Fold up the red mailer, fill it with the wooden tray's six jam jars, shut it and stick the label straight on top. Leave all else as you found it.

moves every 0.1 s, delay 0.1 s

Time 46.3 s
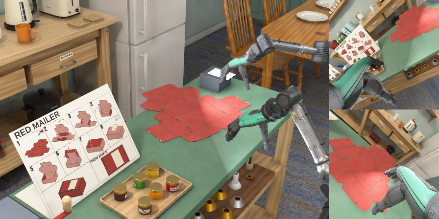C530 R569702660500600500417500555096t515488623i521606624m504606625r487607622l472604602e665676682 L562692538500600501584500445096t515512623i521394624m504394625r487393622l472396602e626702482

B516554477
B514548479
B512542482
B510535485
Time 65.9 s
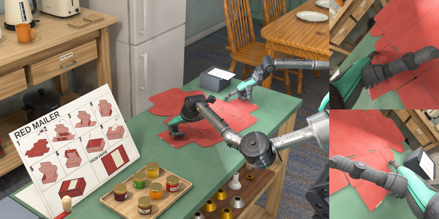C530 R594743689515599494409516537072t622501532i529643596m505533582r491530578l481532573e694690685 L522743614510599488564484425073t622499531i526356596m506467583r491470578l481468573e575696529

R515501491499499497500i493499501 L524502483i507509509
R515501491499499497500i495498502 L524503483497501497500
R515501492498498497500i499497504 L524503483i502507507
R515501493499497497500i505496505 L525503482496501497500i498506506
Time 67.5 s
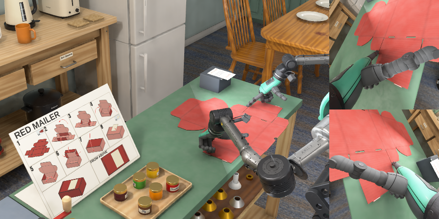C530 R620741686521598502403521493072t622501532i518643597m505533582r491530578l481532573e717682687 L548741586505597478524477406073t622499531i532355594m506467583r491470578l481468573e581691495

Ri509493508 L501502499i497496495
Ri509494507 Li492496494
Ri509494506 Li490496494
Ri509495505 Li490497494
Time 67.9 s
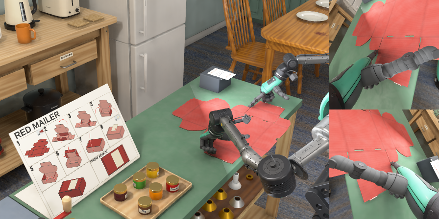C530 R621741686521598502402521493072t622501532i524643598m505533582r491530578l481532573e717682687 L549742586506597477522476405075t622499531i523351589m506467583r491470578l481468573e581691495

Ri509496504 Li495497494
Ri509496503 Li503498497
Ri508496503 Li510499498
Ri506497503 Li510499499
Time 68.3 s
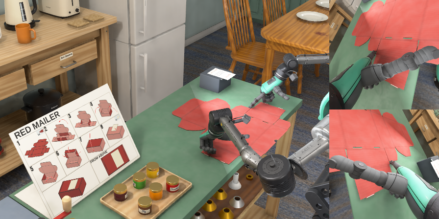C530 R621741686521598502403521493072t622501532i529643596m505533582r491530578l481532573e717682687 L548742586506597477523476406076t622499531i524349587m506467583r491470578l481468573e581691496

R501503498i504497503 L499499500i510504505
R500500499500500497500i499497504 L497499499500499500500i509509512
R500498499500502497500i495496505 L495498498500498500500
R500497499500502497500i491496505 L494498497499497500500i501509511
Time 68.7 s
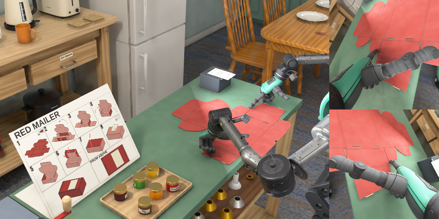C530 R621741686522597501403522494072t622501532i531643597m505533582r491530578l481532573e717682687 L547741585506597478524477406074t622499531i535353592m506467583r491470578l481468573e580691495

R500490500500502498500i490496504 L495492497499497500500i492507510
R499477501i490498502 L497480497i489505507
R500472495501498500500i498501498 L498474500500500500500i490503503
R504482480500490500500i504503497 L498479505502503501500i495498497
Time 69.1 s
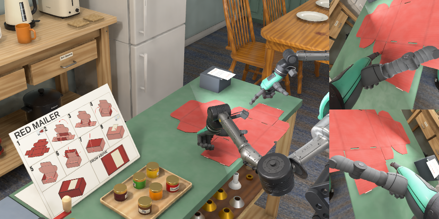C530 R621733685523597501403523495071t622501532i519640600m505533582r491530578l481532573e717680687 L546734585507597478526477406071t622499531i525360601m506467583r491470578l481468573e580689495

R507493469500484500500i507503497 L499486509504505501500i500497496
R506497465500481500500i505502498 L499490510505506500500i503497496
R506497464499481501500 L498490509505506500500
R506497464499482501500 L498490509505506501500
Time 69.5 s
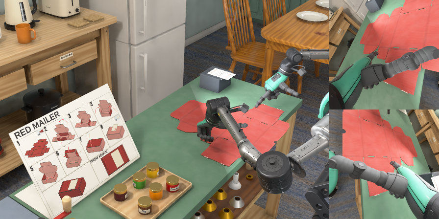C530 R624731671522597507407523470072t622501532i526643597m505533582r491530578l481532573e718680687 L545729589504599484519483403072t622499531i526357597m506467583r491470578l481468573e579689497

R507497465499482501500 L499490510505505501500
R507498465499481500500i501500500 L499491510506505501500i500499500
R507498465499481500500 L498491509506506501500
R507497465499482501500 L498491509505506501500
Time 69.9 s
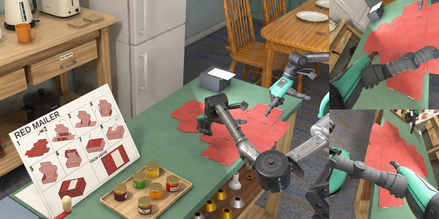C530 R627730656518598512419522445072t622501532i527643597m505533582r491530578l481532573e717681687 L544725593501600491511491401073t622499531i527356596m506467583r491470578l481468573e578689498

R506497471499486501500 L499492507504505500500
R503498485499492500500 L500495504i500500499
hold
R500500501500500500500 L500500500i500501500
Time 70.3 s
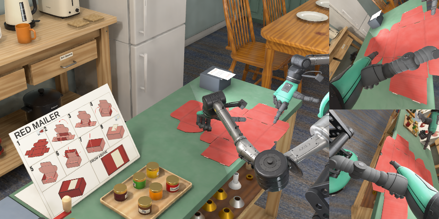C530 R628729649516598514427521435072t622501532i527643597m505533582r491530578l481532573e715682687 L544723595501600495506495400072t622499531i527356596m506467583r491470578l481468573e578690500

Li500500501
R500500500
hold
Li500499499
